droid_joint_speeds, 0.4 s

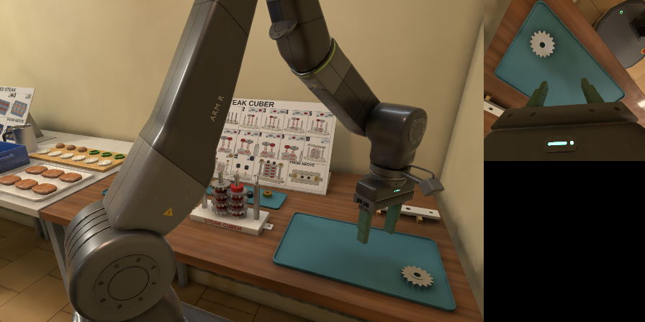R joints 35 37 90 0 53 -83, 415 -322 85, 0 1 -100, -75 66 1, 66. Torso joints 414. Base. Camera -153 -271 443, 85 37 -37, 40 -92 -1

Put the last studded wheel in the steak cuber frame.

[0.31, 0.29, -0.27, -0.01, -0.04, 0.32, 0.40, 0.000, 0.000, 0.000, 0.000]
